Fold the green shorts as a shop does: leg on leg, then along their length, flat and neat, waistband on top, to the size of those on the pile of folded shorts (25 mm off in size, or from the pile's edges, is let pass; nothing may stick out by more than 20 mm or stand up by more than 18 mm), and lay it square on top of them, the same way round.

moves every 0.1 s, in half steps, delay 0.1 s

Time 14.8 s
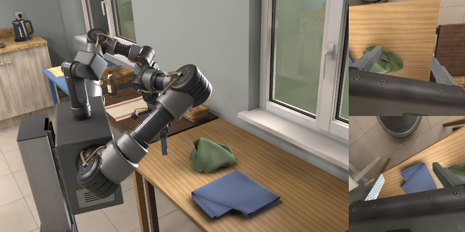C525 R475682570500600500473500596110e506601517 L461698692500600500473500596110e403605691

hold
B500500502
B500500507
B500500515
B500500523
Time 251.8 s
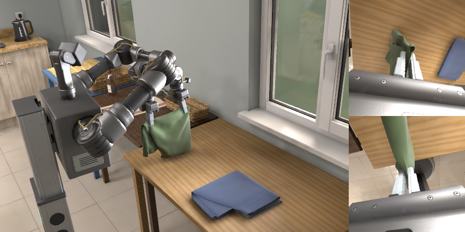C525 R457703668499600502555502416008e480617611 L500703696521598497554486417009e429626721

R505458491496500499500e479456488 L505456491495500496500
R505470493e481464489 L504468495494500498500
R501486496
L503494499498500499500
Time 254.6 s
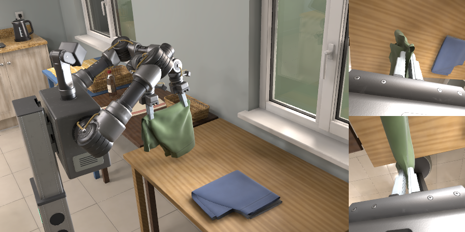C525 R458696667500600500555500416008e477610609 L501696694522597494554483418009e428623721

hold
hold
hold
hold
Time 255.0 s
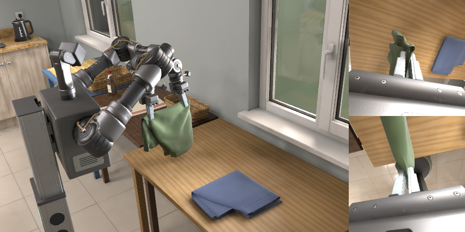C525 R458696667500600500555500416008e477610609 L501696694522597494554483418009e428623721

hold
hold
hold
hold
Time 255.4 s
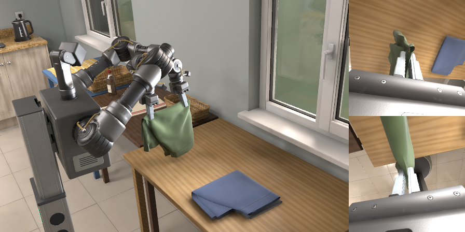C525 R458696667500600500555500416008e477610609 L501696694522597494554483418009e428623721

hold
hold
hold
hold
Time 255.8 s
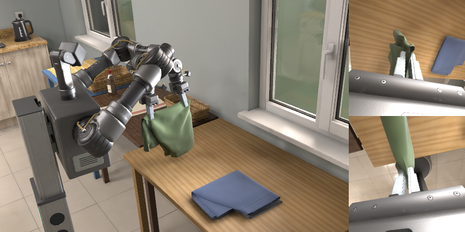C525 R458696667500600500555500416008e477610609 L501696694522597494554483418009e428623721

hold
hold
hold
hold
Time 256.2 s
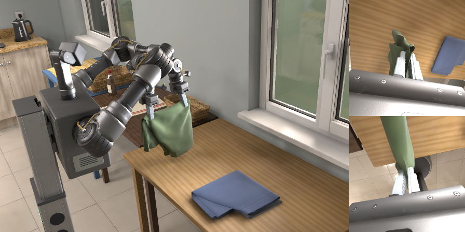C525 R458696667500600500555500416008e477610609 L501696694522597494554483418009e428623721

hold
hold
hold
R498496499 L498496499
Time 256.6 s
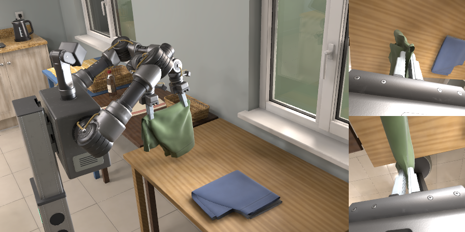C525 R458696667500600500555500416008e477610609 L501696694522597494554483418009e428623721

R498486499e500486500 L498486499e500484500
R498468499e500468500 L500468500e500468500
R498454499e500454500 L500454500e500454500
R499454497e500454500 L498452499e500454500
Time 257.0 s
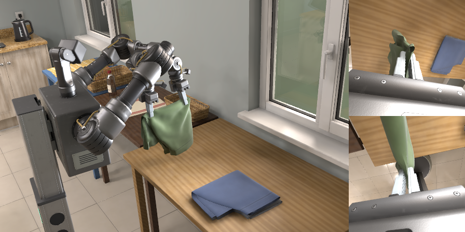C525 R458691667500600500555500416008e477605609 L501691694522597494554483418009e428618720

R501462498e500462500 L498462499e499462502
R500480500e500478500 L500478500
R500494500e499492502
Re499500502
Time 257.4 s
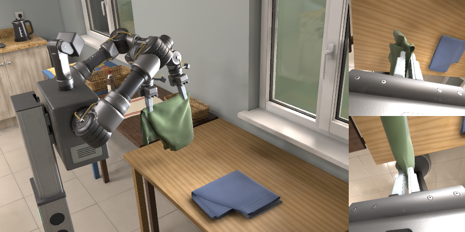C525 R458687667500600500555500416008e477600609 L501686694522597494554483418009e428613721

hold
hold
hold
B500500499
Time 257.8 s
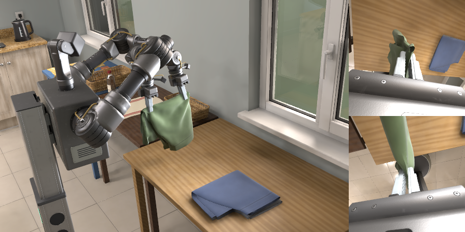C525 R458687667500600500555500416008e477600609 L501686694522597494554483418009e428613721

B500500492
B500500479
L501498496 B500500464
R502498494 B500500451
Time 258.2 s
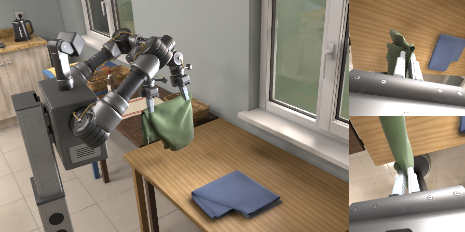C525 R461687662500600500550500413008e477600603 L505686687522597492549482415009e434613717

L503498492 B500500440
B500500432
R499498497 L499498497 B500500427
L499498497 B500500426
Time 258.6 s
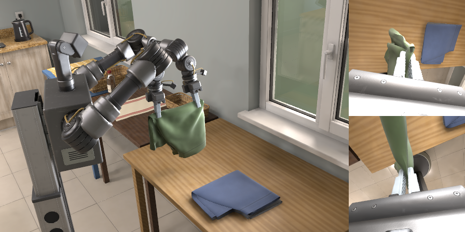C525 R470687646500600500535500406008e476600588 L518686663520597489534483408009e450613707

B500500430
B500500434
B500500443
L499498504 B500500453
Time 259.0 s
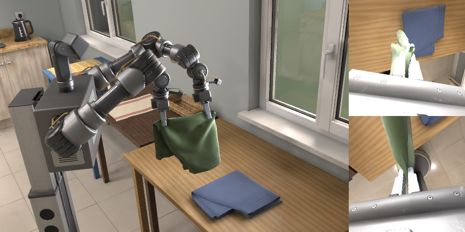C525 R476687625500600500515500401008e470600567 L527686632518597485515483403009e470613688

B500500468
L498498506 B500500482
R499500504 L498498506 B503500495
R498500506 L500498506 B513500500
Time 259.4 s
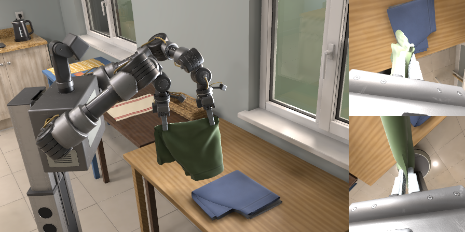C525 R478686616500600500506500400008e466600556 L529686619517597484507483402009e478613678

B527500501
R508502501 L508504501 B540500501
B550500501
B557500500
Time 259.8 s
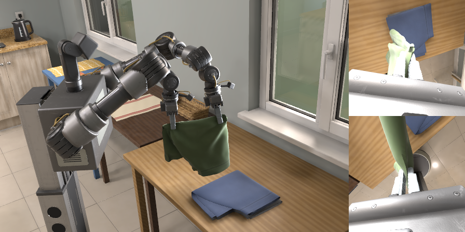C525 R493686616500600500507500400008e481600557 L544686619517597484507482402009e494613678

B560500500
B559500500
B555500500
B546500500
